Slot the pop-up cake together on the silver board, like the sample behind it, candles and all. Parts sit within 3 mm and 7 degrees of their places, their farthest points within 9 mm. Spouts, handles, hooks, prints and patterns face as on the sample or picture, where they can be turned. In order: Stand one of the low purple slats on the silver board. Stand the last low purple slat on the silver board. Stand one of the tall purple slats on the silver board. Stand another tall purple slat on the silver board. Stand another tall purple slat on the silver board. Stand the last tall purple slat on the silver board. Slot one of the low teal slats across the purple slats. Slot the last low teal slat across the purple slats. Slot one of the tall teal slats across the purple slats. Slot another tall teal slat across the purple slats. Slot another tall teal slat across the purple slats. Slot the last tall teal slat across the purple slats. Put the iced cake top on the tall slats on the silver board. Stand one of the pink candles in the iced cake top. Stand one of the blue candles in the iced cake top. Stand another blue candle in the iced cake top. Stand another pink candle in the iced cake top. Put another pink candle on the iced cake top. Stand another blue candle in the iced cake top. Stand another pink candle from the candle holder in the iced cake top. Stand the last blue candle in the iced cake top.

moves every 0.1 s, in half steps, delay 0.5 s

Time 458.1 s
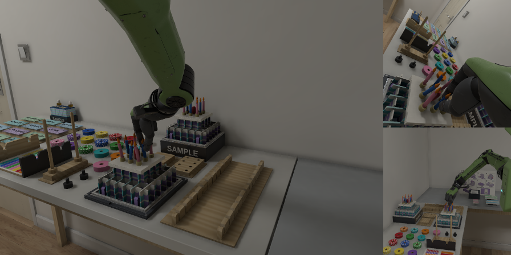C517 R469558405492596525439475575000t515536625i516555626m507544570r490541562e470470327

R500500500
hold
hold
hold
hold
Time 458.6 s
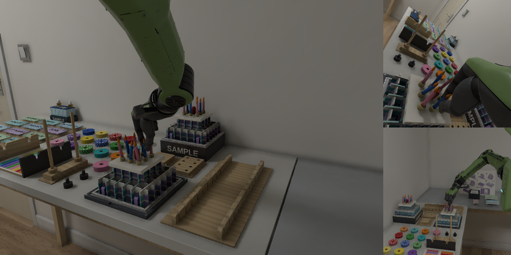C517 R470558405493596526439476576000t515536625i516555626m507544570r490541562e470470327

hold
hold
hold
hold
hold
hold
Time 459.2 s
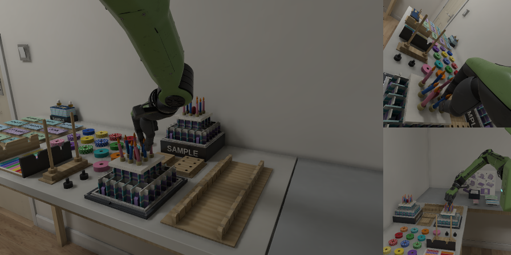C517 R470558405494596526439476576000t515536625i516555626m507544570r490541562e470469327

hold
hold
hold
hold
hold
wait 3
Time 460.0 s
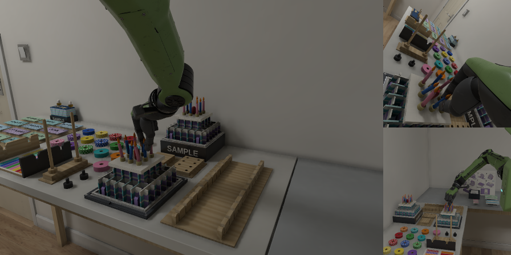C517 R470558405494596526439476576000t515536625i516555626m507544570r490541562e470469327

hold
hold
hold
hold
Rt501502499i500498499
Rt501500500i500499500
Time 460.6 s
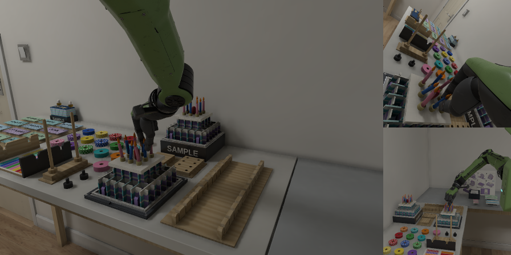C517 R470558405494596526439476576000t515536625i516555626m507544570r490541562e470469327

Rt500499500i500502500
Rt500497500i500503500
Rt500496500i500504500
Rt499496500i499506500m500500501r500500501
Rt499499500m500500502r500499502
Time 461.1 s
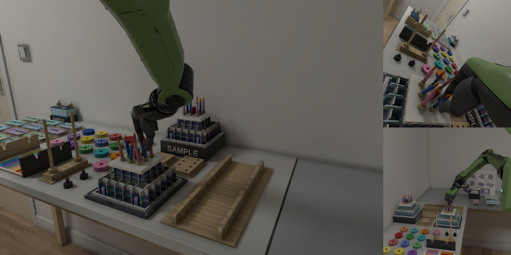C517 R470558405494596526439476576000t516536625i516555626m507544570r490541562e470469327

Ri500502500m500499503r500499503
Rm499500502
Rm499500502r500500502
hold
Ri499500499
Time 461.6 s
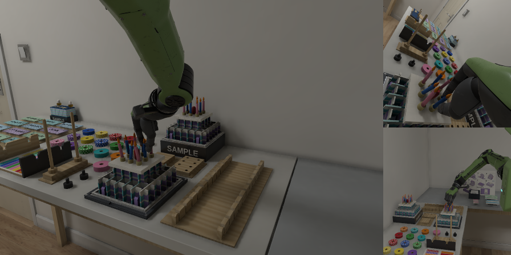C517 R470558405494596526439476576006t515531625i516561626m507544570r490541562e470469327

Rm500500501
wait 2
R500494500
R500482500e500482502
R500464500e500466502
R498452500e500454502
R498448500e500450502
R498454500e500454500
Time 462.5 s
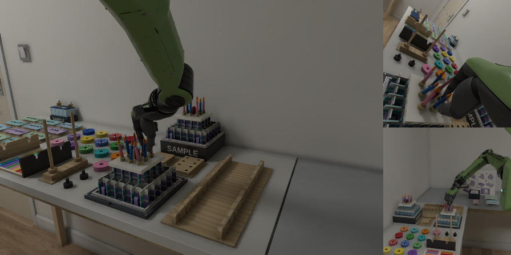C517 R470558405494596526439476576006t515532625i515562625m506543574r490540566e470469327

R500466500e500464500
hold
hold
R500500500
hold
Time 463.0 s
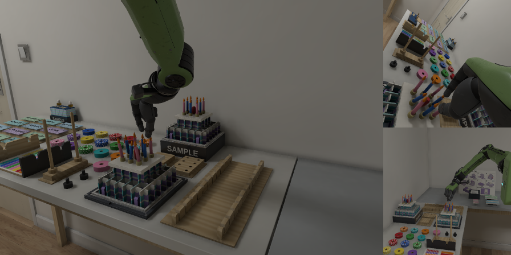C517 R470548405494596526439476576006t515532625i515562625m506543574r490540566e470460327

hold
R486504512493504493500t500499500i500501500
R475510523487508488500
R464514528484508484500
R460514527484510482500
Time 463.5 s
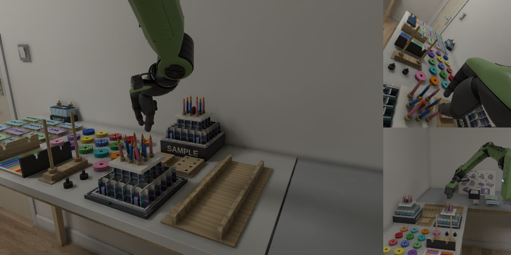C517 R470545405494596526439476576006t515532625i515562625m506543574r490540566e470456327

R457514523486510480500
R458512517488510480500
R462508511490508483500
R471506506492506485500
R483502504495504491500
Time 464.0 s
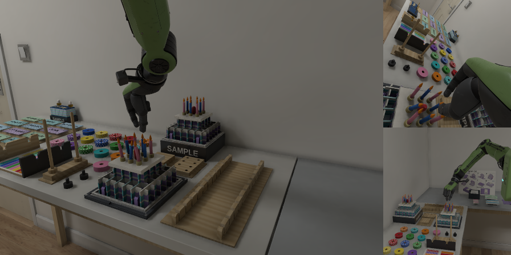C517 R465547409504598517441488580007t515531625i516562625m506543574r490540566e470451333

hold
hold
R500500498
hold
R498510500e500512498
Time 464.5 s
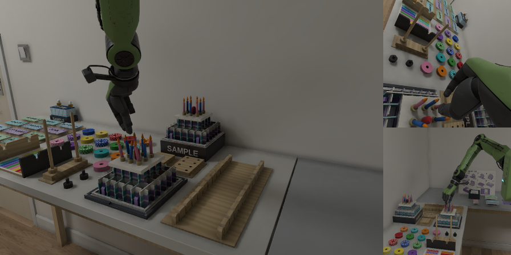C517 R457549412520598507447505585007t515531625i516562625m506543574r490540566e468443346

R500526500e500528498
R500540500e500540498
R502540502e500542500
R500530502e500532500
hold
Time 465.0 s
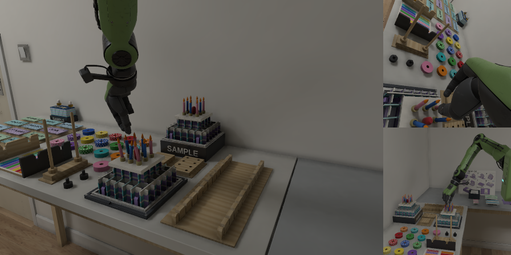C517 R456549412520598506448505585007t515531625i516562625m506543574r490540566e468442347

R498502500
hold
hold
hold
R502500498504500502500t500506500i500496501
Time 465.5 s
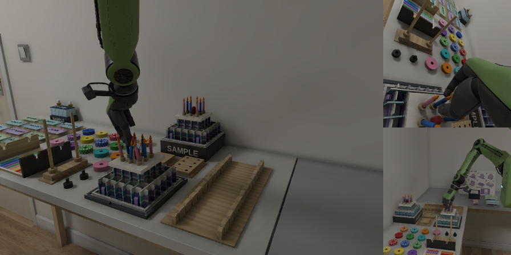C517 R456558412520598506448505585007t515531625i516562625m506543574r490540566e468450347

R502500496505498505500
R503500494505496509500t500506500i500494500
R505500495503496508500t500506500i501493500
Rt500506499i501493499
R502500500500500502500t501504498i501494498m500500499r500500499
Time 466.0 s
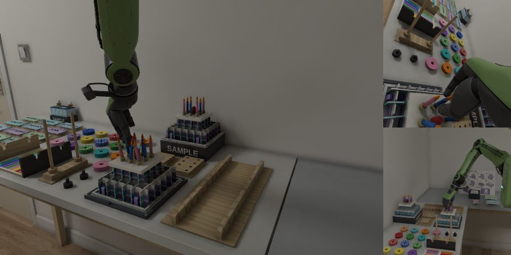C517 R456558412520598506447505585007t515531625i516562625m506543574r490540566e468451347

Ri501495497m500500497r500500498
Ri500498498r500500497
Rm500500497
hold
hold
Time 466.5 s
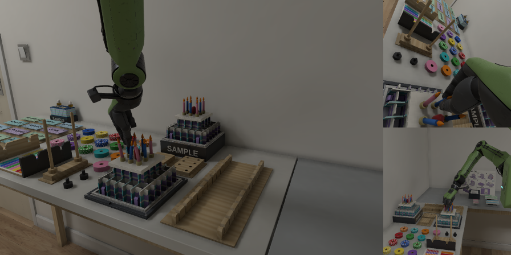C517 R457558411515598510445500584000t514537625i516555627m506543574r490540566e469454342

Rm500500499r500501499
R500498498
R504498497501498504500
R504498497501496506500
R504500499
